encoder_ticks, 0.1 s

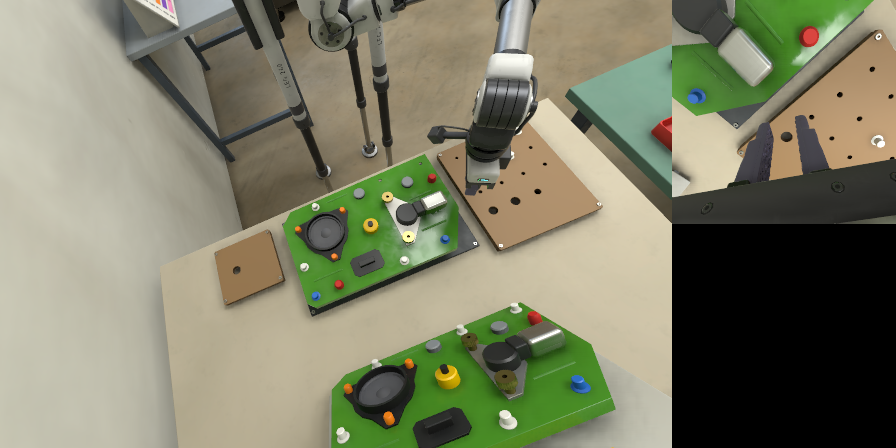R joints -66 103 87 106 77 89 82, 714 101 98, 0 -1 -100, -85 52 -1, 25. Torso joints 627. Base. Camera 964 -179 705, -44 -2 -90, 37 91 -20
1295,3217,3040,3251,2922,3058,2977,25,627,0,0,2048

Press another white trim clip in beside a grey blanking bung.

1220,3204,3046,3267,2936,3057,3037,25,627,0,0,2048
